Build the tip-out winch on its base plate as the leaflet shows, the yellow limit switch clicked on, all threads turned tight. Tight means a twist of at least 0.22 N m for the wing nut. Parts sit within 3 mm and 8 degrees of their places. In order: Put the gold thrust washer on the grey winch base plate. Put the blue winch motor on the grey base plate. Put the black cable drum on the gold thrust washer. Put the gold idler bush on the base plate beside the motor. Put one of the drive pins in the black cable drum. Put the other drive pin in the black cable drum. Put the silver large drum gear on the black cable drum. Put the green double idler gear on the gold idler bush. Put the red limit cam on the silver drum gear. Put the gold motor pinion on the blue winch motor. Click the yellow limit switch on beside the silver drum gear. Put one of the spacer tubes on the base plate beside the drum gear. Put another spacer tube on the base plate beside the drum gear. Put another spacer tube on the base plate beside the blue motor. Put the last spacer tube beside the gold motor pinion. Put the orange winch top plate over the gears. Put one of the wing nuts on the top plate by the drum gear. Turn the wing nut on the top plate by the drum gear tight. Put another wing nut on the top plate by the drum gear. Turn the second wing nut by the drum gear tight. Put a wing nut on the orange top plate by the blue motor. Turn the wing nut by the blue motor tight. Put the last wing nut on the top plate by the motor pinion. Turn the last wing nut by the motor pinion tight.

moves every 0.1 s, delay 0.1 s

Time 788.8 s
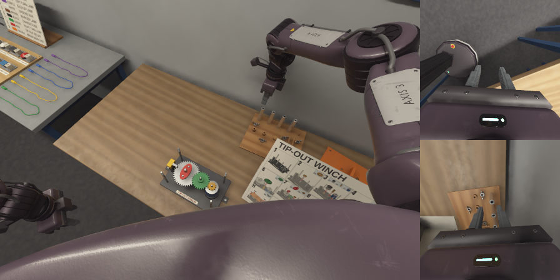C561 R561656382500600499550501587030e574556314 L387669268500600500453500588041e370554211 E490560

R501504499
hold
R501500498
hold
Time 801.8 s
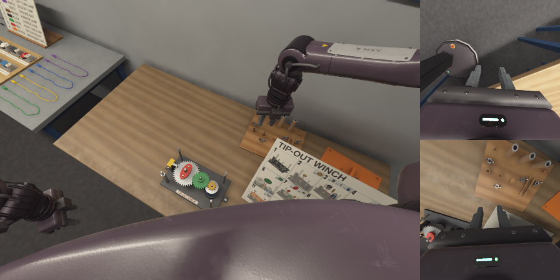C561 R557649348499600500600501492031e605551298 L387669269500600500453500588041e370554211 E490560

R560506526500520500500e503501497
R558507525501518500500
R551508522501516499500
R541510516500513500500
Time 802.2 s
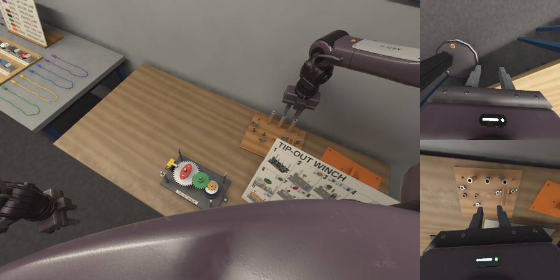C561 R584652359499600500593501464031e607552296 L387669269500600500453500588041e370554211 E490560

R525512510500508500500
R512512505501504499500
R504508501501502499500
R501504499
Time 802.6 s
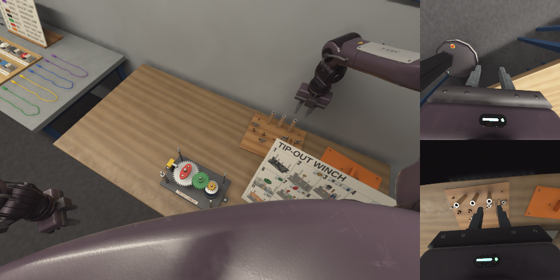C561 R596657364499600500587500451031e604556298 L387669268500600500453500588041e369554211 E490560

R499502499
hold
hold
hold
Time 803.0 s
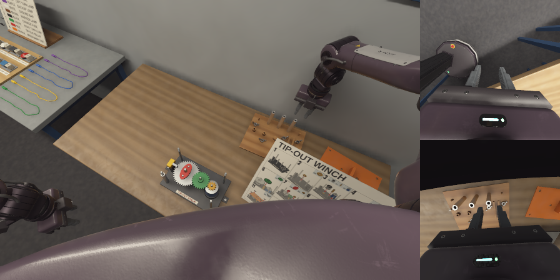C561 R596659365500600500587500450031e604556298 L387669268500600500453500588041e370554211 E490560

hold
hold
R499499498
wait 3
R499510499
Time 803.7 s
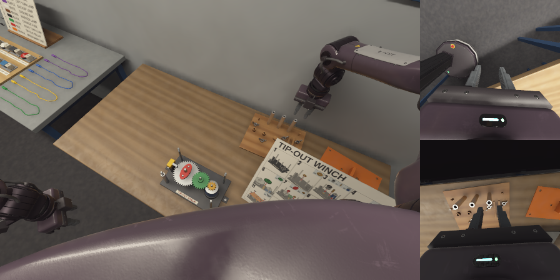C561 R596659365500600500587500450031e604556298 L387669268500600500453500588041e370554211 E490560

R498521499
R498528499
R499529499
R499524498
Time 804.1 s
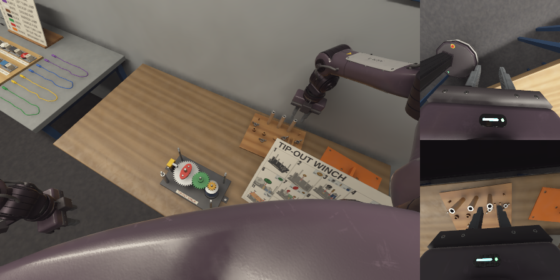C561 R595667365500600500587500450031e601561300 L387669269500600500453500588041e370554211 E490560

R500516498
R501508499
hold
hold
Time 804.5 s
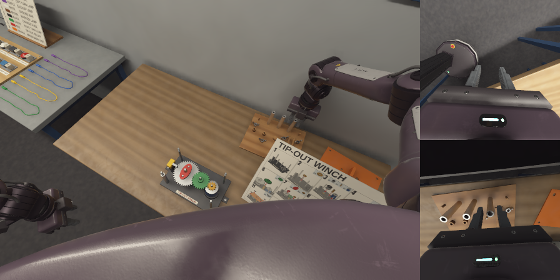C561 R595675365500600500587500450031e598565301 L387669268500600500453500588041e370554211 E490560

R500499498500500500469
hold
hold
hold
hold
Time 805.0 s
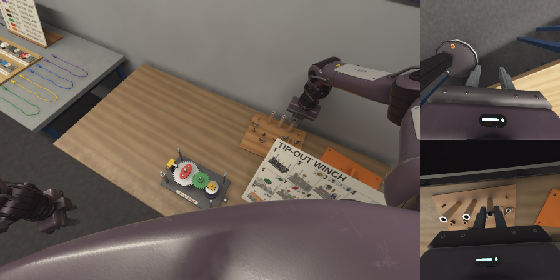C561 R595675365500600500587500450016e598565301 L387669268500600500453500588041e370554211 E490560

hold
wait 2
R500486499e502490500
R499473498e507482500
R493468495500498500500e510482495
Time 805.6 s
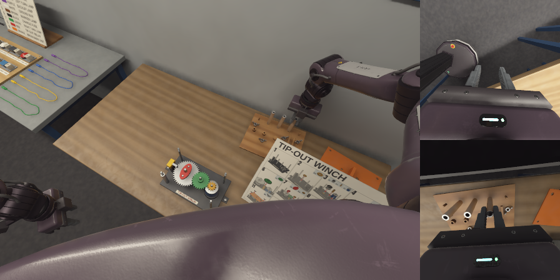C561 R595673365500600500587500450015e599563301 L387669268500600500453500588041e370554211 E490560

R484470489500496500500
R468473481500494500500
R453476474499491500500
R445478471499489500500e503490497
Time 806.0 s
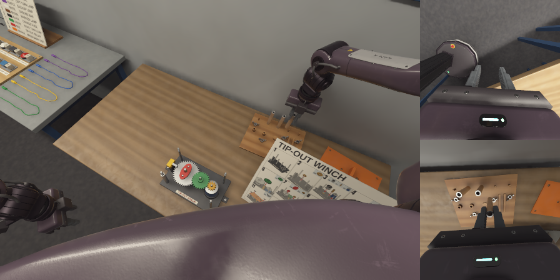C561 R587660361500600501589500455015e605556297 L387668268500600500453500588041e369554211 E490560

R443481471499488501500e497491504
R441483473500488501500e492495508
R440484474500488500500e485496514
R440486475499488500500e478495518
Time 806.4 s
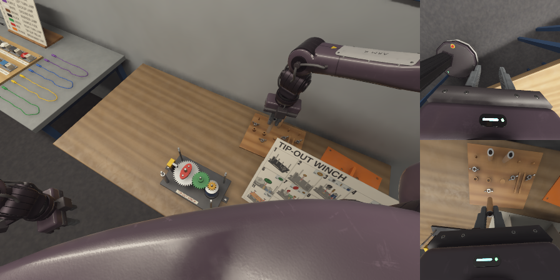C561 R559650348500600501597500474015e606552297 L387668269500600500453500588041e370554211 E490560

R439487477499488500500
R438487478500488500500
R438488479500488501500
R438489481500488501500e458497522
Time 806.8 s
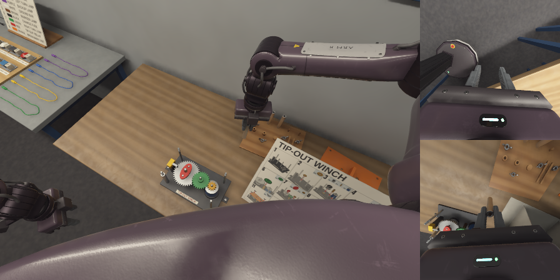C561 R532645338500600500600500492015e595551305 L387669269500600500453500588041e370554211 E490560

R437489483500488500500e450493522
R436490485500488500500e444487519
R436491486500488500500e442488514
R437492488500488501500e440494508
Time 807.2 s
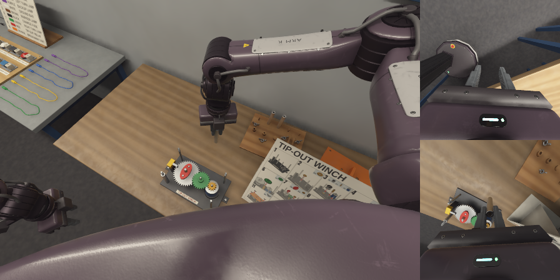C561 R507641332500600500600500508015e574548314 L388669268500600500453500588041e370554211 E490560

R438495490500488501500e440499503
R444497492500489501500
R454501494500491500500
R472506496500495500500
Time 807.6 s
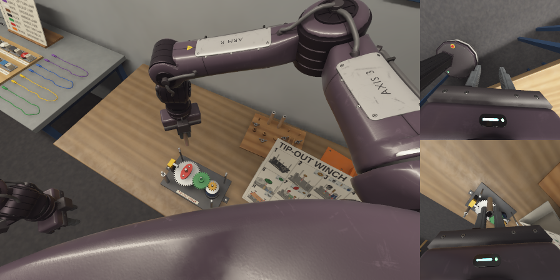C561 R477639328500600499596500528015e549546316 L388669269500600500453500588041e371554211 E490560

R487510498501497501500
R497509499
R501505499
hold
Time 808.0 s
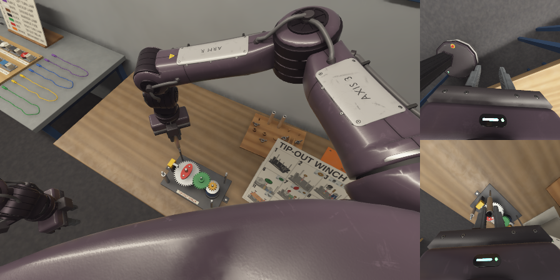C561 R471643327500600500595500532015e540549315 L388669269500600500453500588041e371554211 E490560

R501500499
hold
hold
hold
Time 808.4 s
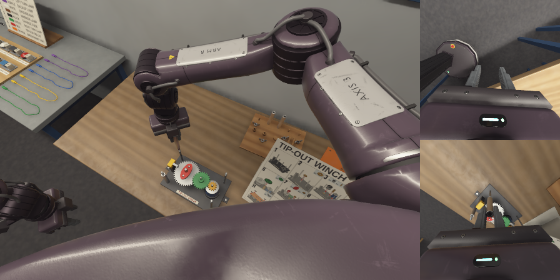C561 R471644327500600500595500532015e540550315 L388669269500600500453500588041e371554211 E490560

hold
hold
R502499499
R503499499
hold
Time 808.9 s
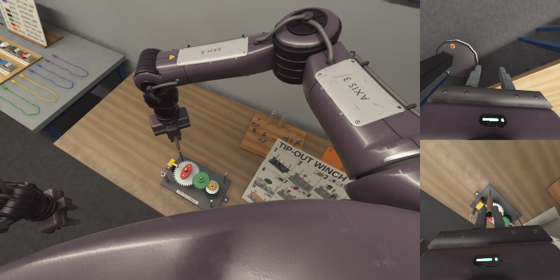C561 R471644327500600500595500532015e540550315 L388669268500600500453500588041e370554211 E490560

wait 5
R502500498
R502502497
R501503497
hold
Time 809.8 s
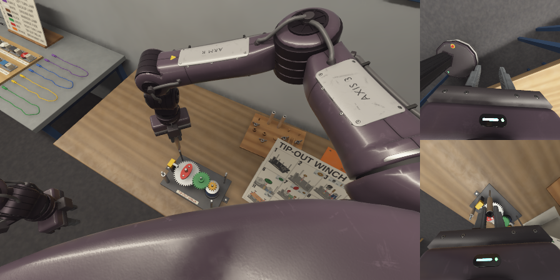C561 R471644327500600500595500532015e540550315 L388669269500600500453500588041e370554211 E490560

R501501499
R502503499
R502504499
R501504500
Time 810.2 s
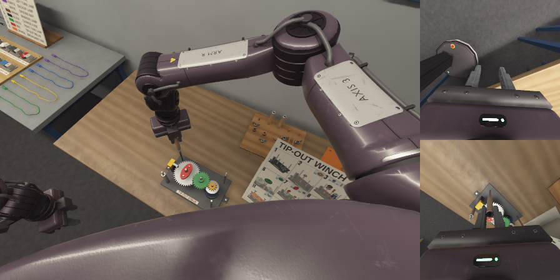C561 R471645327500600500595500532015e540551315 L388669269500600500453500588041e370554211 E490560

R501503499
hold
hold
hold
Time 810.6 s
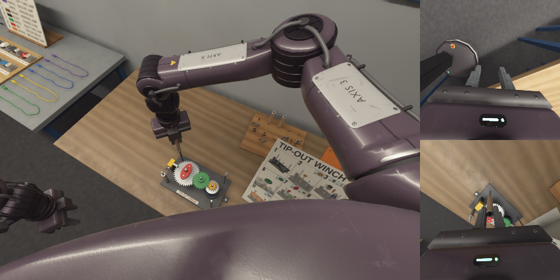C561 R471647327500600500595500532015e540552315 L388669268500600500453500588041e370554211 E490560

R502512499
R502525499
R501532499e489515497
R501534500500500500500
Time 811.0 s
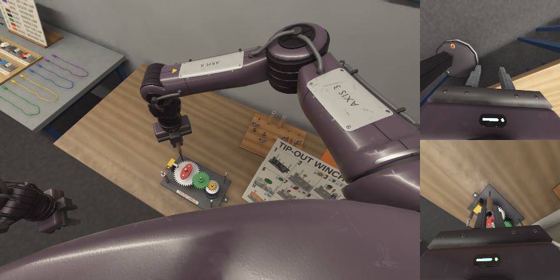C561 R471653327500600500595500532015e539555315 L388669269500600500453500588041e370554212 E490560

R501535499
R501534499
R502528499
R502520499500500500510
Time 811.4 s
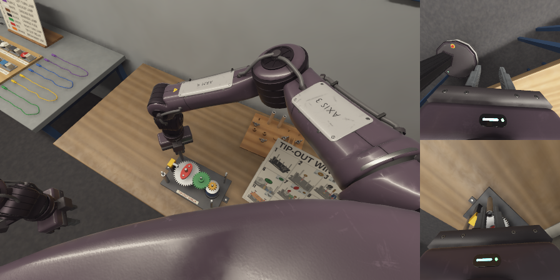C561 R471668327500600500595500531015e535563313 L388668269500600500453500588041e371554211 E490560

R501511499500500500508
R501503499
hold
hold
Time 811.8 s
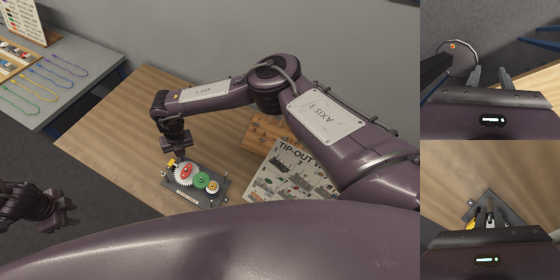C561 R471674327500600500595500532018e533566312 L388668269500600500453500588041e371554211 E490560

hold
hold
hold
R501486499
R501473499
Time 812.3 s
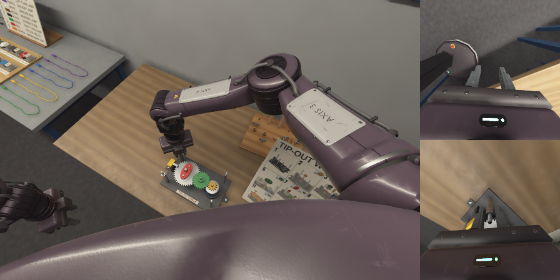C561 R471673327501600499595500532023e533566312 L388669269500600500453500588041e371554211 E490560

R502464499e506477505
R504461500
R514466505500498500500
R527475511500495500500
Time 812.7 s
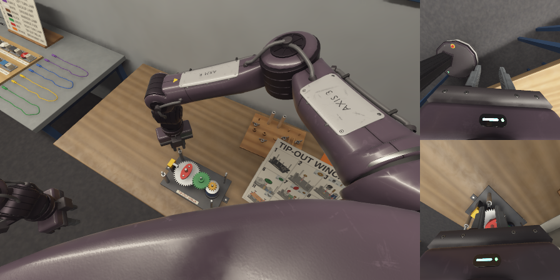C561 R472658327500600500595500532023e537558314 L388669269500600500453500588041e371554212 E490560

R542482519500492500500
R552486524500489500503e541483505
R557490526500488500500e542482502
R557493526500488500505e540486499
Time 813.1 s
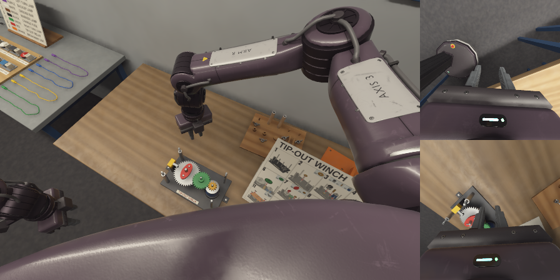C561 R488651335500600500591500542023e553550317 L388669269500600500453500588041e371554211 E490560

R557496526500489500500e537490496 Le500500503
R557498526500489500500e535491494
R556497526500489500500
R557498527500488499500
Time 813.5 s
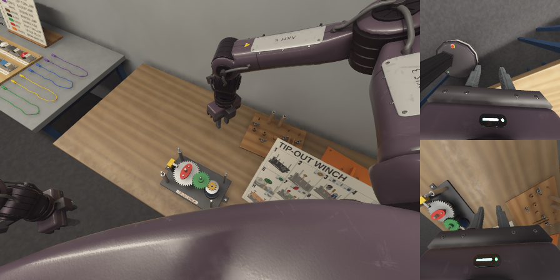C561 R513649347500600500582500558028e571545315 L388669268500600500453500588041e370554211 E490560

R558501526500488500500
R558501527500489500503
R558502527500489500500
R557503526500488500500e514510495
